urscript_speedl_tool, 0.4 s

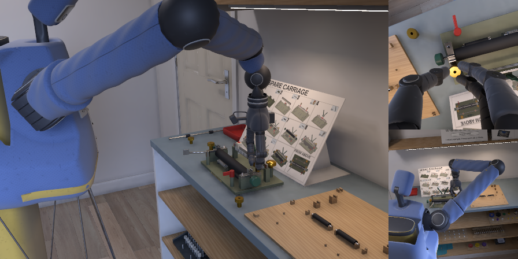R 173 502 1239, 0 100 0, -3 0 100, 14, tips 0 -18 176, 15 19 178, -15 17 178. Base. Camera 597, -1 30 95, 100 5 0

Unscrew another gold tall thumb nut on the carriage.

speedl(in_tool([-0.004, 0.003, 0.001, -0.01, -0.02, -1.78]), a=5)
rq_move(255)
set_thumb([0.000, 0.000, 0.000])
set_index([0.000, 0.000, 0.000])
set_middle([0.000, 0.000, 0.000])
set_base([0.000, 0.000, 0.000])
